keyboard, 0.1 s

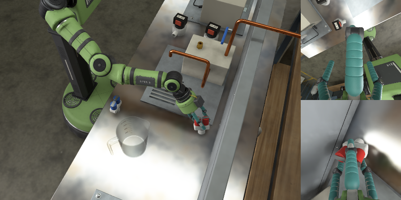R 223 1033 537, 56 73 -38, -75 26 -61, 41. L 86 681 1045, 0 100 0, -37 0 -93, 102. Camera 1958, 1 85 53, 100 -1 0

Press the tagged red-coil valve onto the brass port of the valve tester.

R> a9 r10 w3 x10
